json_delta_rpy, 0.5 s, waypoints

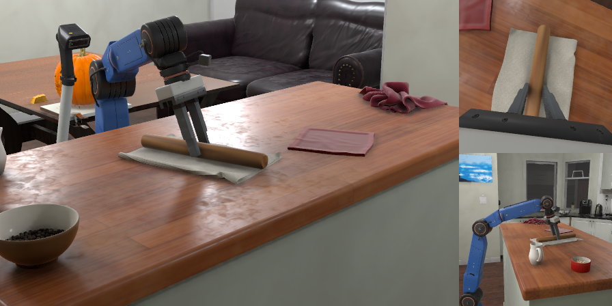R 621 -620 1084, 29 -17 -94, -48 -88 1, 36. Camera 749 -2117 1568, -4 95 -31, 100 3 -1

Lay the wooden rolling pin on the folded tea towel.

{"arm": {"position": {"x": -1.2, "y": 0.4, "z": 6.5}, "rotation": {"roll": 0.0, "pitch": -0.1, "yaw": 0.0}, "grip": 0.49}}
